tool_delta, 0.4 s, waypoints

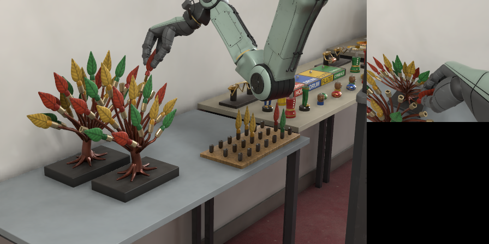R -99 436 1821, -37 86 -36, -76 -5 65, 1, tips 19 46 148, 31 66 150, 8 67 150, -14 52 68. Camera 780, 0 33 94, 100 1 0

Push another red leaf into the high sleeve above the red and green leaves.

R500498511500499499499t501510497i499495498m499496498r500499501
